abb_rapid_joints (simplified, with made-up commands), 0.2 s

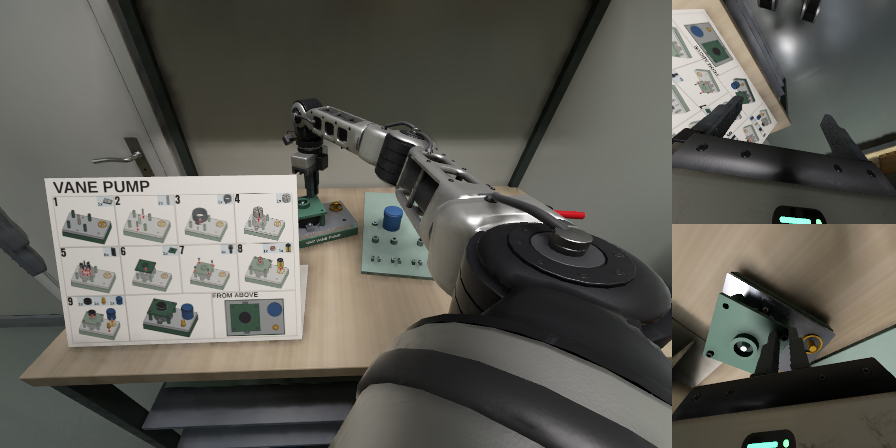R joints 84 53 -72 46 -101 97 -20, 523 -510 109, 0 0 -100, 20 -98 0, 15. L joints 108 18 -76 90 -72 109 -103, 402 39 288, 0 0 -100, 0 100 0, 110. Torso joints 429. Base. Head -52 36. Camera 94 -69 438, 50 -64 -59, -79 -62 0
T_ROB_R: MoveAbsJ [83.9,53.3,-72.4,46.0,-101.3,96.7,-19.8], v10, fine, tool0;
T_ROB_R: g_MoveTo 14.6;
T_ROB_L: MoveAbsJ [108.1,18.4,-75.9,90.2,-71.8,109.0,-103.0], v10, fine, tool0;
T_ROB_L: g_MoveTo 110.0;
Set_torso [429.3];
Set_base [0.0,0.0,0.0];
Set_head [-52.0,36.0];

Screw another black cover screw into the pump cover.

T_ROB_R: MoveAbsJ [84.5,53.2,-73.4,46.0,-100.8,96.6,-50.1], v20, fine, tool0;
